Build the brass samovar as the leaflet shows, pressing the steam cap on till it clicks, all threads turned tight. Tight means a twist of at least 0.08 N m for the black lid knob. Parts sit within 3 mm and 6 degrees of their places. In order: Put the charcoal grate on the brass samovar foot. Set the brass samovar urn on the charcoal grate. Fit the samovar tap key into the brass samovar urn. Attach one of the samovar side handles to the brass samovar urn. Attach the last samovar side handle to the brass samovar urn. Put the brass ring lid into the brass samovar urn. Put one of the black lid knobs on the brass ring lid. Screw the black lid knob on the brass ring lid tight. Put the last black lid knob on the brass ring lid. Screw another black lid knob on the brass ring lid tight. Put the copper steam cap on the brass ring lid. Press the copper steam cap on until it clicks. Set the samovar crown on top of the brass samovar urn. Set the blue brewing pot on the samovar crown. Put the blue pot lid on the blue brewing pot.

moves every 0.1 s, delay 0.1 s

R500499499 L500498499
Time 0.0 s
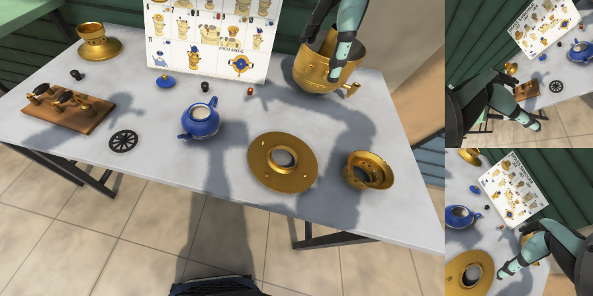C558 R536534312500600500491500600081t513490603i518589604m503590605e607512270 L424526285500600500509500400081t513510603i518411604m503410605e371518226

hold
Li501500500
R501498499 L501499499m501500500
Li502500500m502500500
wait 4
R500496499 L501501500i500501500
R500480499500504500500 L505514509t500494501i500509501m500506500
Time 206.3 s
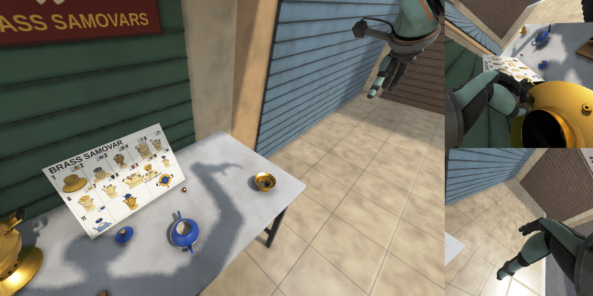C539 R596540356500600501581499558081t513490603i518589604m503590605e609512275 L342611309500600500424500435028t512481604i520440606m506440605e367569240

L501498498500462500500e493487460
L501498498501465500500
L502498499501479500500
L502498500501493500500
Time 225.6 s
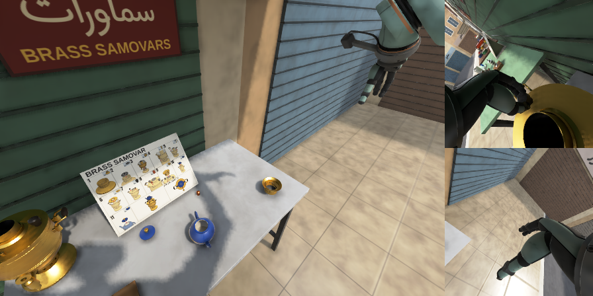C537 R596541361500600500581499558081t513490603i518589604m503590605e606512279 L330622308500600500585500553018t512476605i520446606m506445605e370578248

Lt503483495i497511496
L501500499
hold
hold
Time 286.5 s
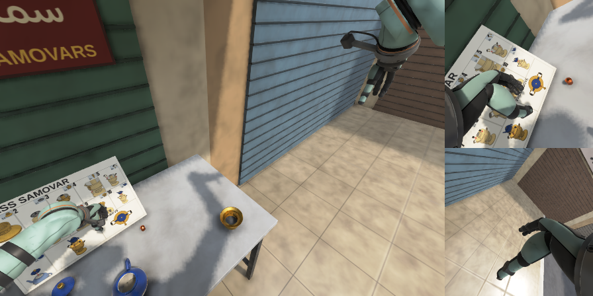C537 R596541361500600500581499558081t513490603i518589604m503590605e606512279 L394651339500600500531500405035t513484604i520437605m505437605e381600245

R500499499 L536527520501489500500
L533529518501491501500
L526531514500493501500
L517529509500495500500
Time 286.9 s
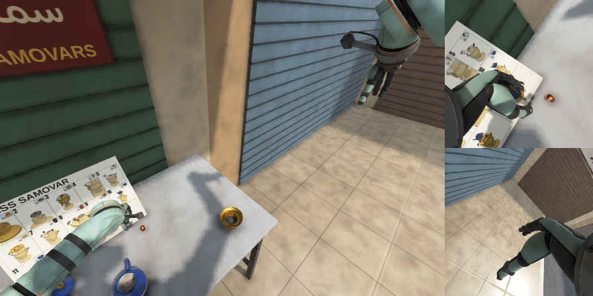C537 R596542361500600500581499558081t513490603i518589604m503590605e606512279 L410663348500600500546500411035t513484604i520437605m505437605e397610256

L508517503501497500500
hold
hold
hold
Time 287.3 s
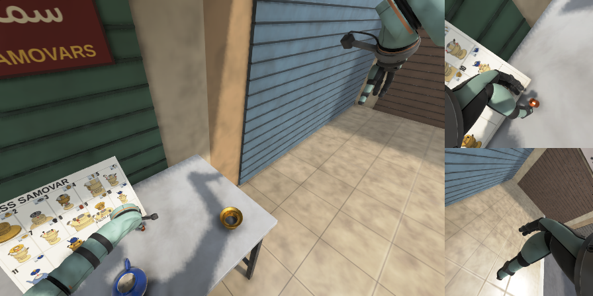C537 R596542361500600500581500558081t513490603i518589604m503590605e606512279 L415672350500600501550501414035t513484604i520437605m505437605e404613260

L499499499
hold
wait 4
L499499499
L499499500
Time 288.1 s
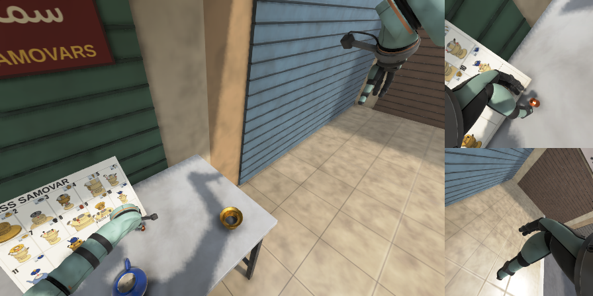C537 R596542361500600500581499558081t513490603i518589604m503590605e606512279 L415672350500600501550501414035t513484604i520437605m505437605e404613260

L499499500
hold
hold
L500510500499500499500
L499521501
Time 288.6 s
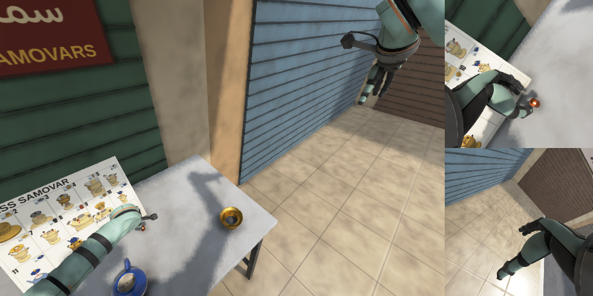C537 R596542361500600500581500558081t513490603i518589604m503590605e606512279 L414672351500600501550501414035t513484604i520437605m505437605e404613260

L500521501
L500516500
L499508499
L500501498
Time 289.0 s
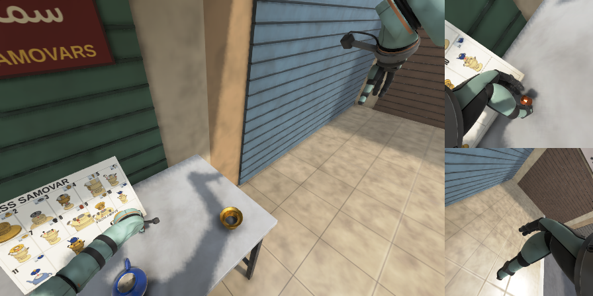C537 R596542361500600500581500558081t513490603i518589604m503590605e606512279 L414680351501600499550499414035t513484604i520437605m505437605e408614262

hold
hold
hold
Lt500497500i500502500m500503500
Lt500495500i500504500m500505500
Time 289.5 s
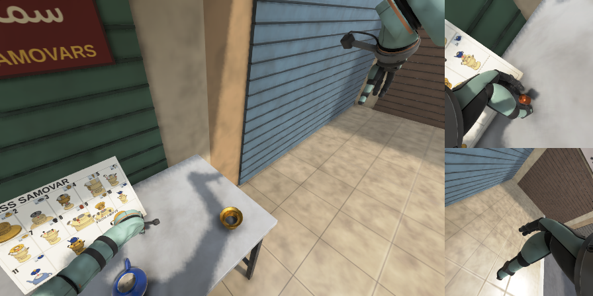C537 R596542361500600500581500558081t513490603i518589604m503590605e606512279 L414682351500600500550499414035t513484604i520437605m505437605e408614262

Lm500505500
Lt500496500i500504500m500505500
Lt500496500i500504500m500505500
Lm500505500
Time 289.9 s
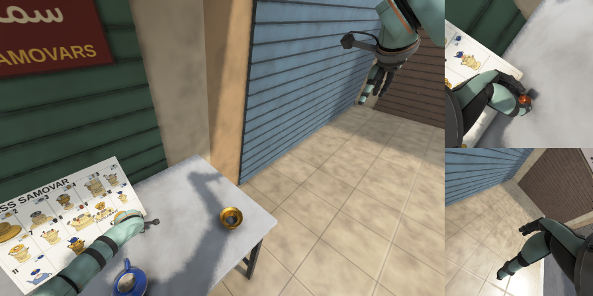C537 R596542361500600500581500558081t513490603i518589604m503590605e606512279 L414682351500600500550499414024t513479604i520441605m505443605e408614262

Lt499497500i500503500m500505500
Lt499497500i500503500m500505500
Lt500496500i500503501m500505500
Lt500496500i500503501m500505500
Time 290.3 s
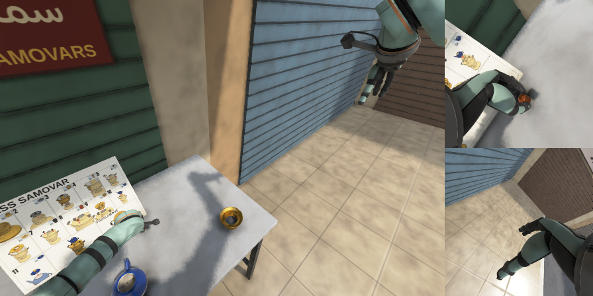C537 R596542361500600500581500558081t513490603i518589604m503590605e606512279 L414682351500600500550499414016t513476604i520445605m505449605e408614262

Lt500501500i499504500m500500499
Li499506500
Li500506500
Li500504500
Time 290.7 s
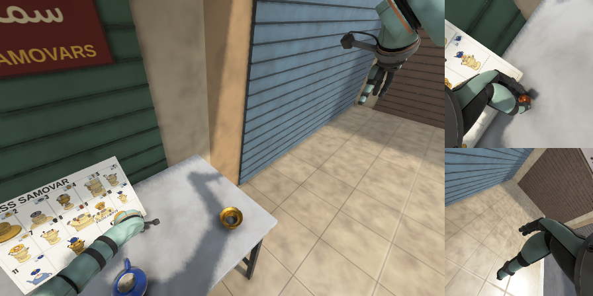C537 R596542361500600500581500558081t513490603i518589604m503590605e606512279 L414682351500600500550499414014t513477605i520450606m505449605e408614262

Lt501494499i500501499m500502500
Lt501492499
hold
Li499503499
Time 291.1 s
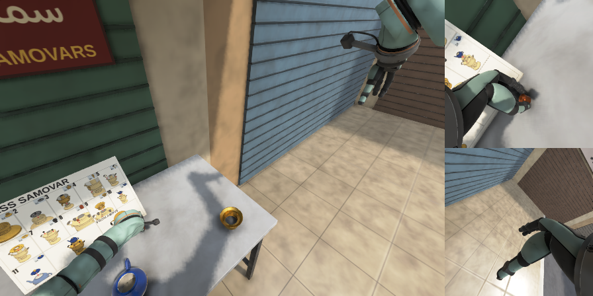C537 R596542361500600500581500558081t513490603i518589604m503590605e606512279 L414682351500600500550499414013t513475605i520450606m505450605e408614262

Li499505499m500503499
hold
hold
L497484497500498500500t500494498i499504498
L492470493500496500500e486497491
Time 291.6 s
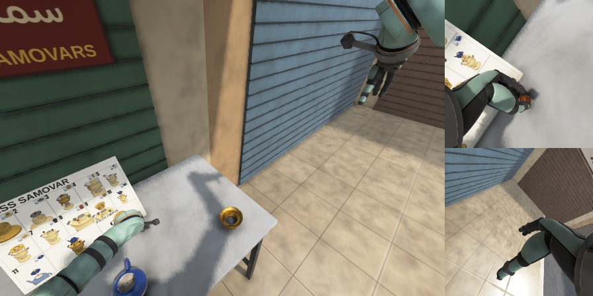C537 R596542361500600500581500558081t513490603i518589604m503590605e606512279 L414681351500600500551499414012t513475605i520450606m505451605e408614262

L481467483500493500500e479497483
L471469475500490500500t501492498
L465472471500488500500m500503499
L463475469500487500500t501491498i499504499
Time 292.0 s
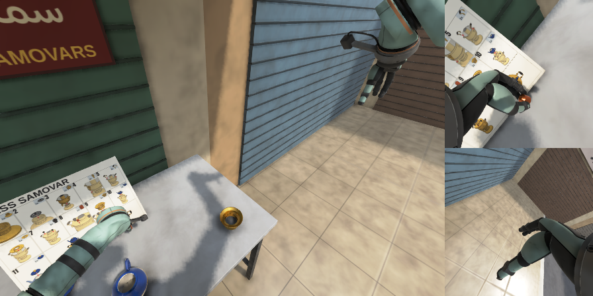C537 R596542361500600500581500558081t513490603i518589604m503590605e606512279 L407669345500600500559500419012t512475604i520450605m505451605e399613254

L463478468500485500500
L463479469499484500500
L462479469499484501500m499504498e487496478
L462479468500484501500e487495478
